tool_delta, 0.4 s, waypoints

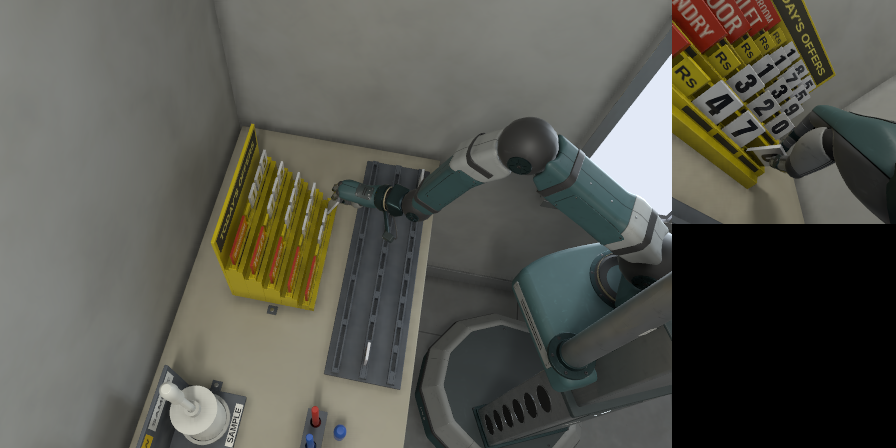R 34 1184 699, -41 84 36, -83 -50 24, 0, tips 15 37 124, 17 52 126, 6 45 63. Base. Camera 1245, 2 88 47, 100 -3 0

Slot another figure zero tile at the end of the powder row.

R501506504531506496500t502511496i501490496m500500500 B500500500
